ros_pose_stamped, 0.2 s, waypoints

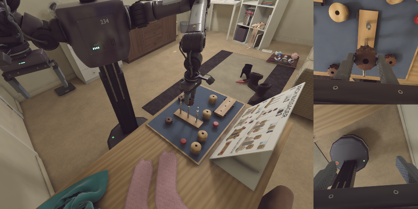R 367 -249 397, 0 0 -100, 0 -100 0, 110. L 452 298 164, -1 0 -100, 35 -94 0, 43. Base. Camera 901 -57 662, -68 26 -68, 43 90 -9
right_pose: {position: {x: 0.3673, y: -0.2489, z: 0.3973}, orientation: {x: -1.000, y: 0.000, z: 0.001, w: 0.000}}
right_gripper: {position: 0.1100}
left_pose: {position: {x: 0.4521, y: 0.2980, z: 0.1643}, orientation: {x: -0.984, y: -0.179, z: 0.003, w: 0.001}}
left_gripper: {position: 0.0431}
base: {forward: 0.0000, left: 0.0000, turn_left: 0.000}

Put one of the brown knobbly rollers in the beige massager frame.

right_pose: {position: {x: 0.3677, y: -0.2491, z: 0.3971}, orientation: {x: -1.000, y: 0.000, z: 0.001, w: 0.000}}
left_pose: {position: {x: 0.4530, y: 0.2972, z: 0.1485}, orientation: {x: -0.984, y: -0.179, z: 0.003, w: 0.001}}
left_gripper: {position: 0.0331}
base: {forward: -0.0001, left: 0.0000, turn_left: 0.000}
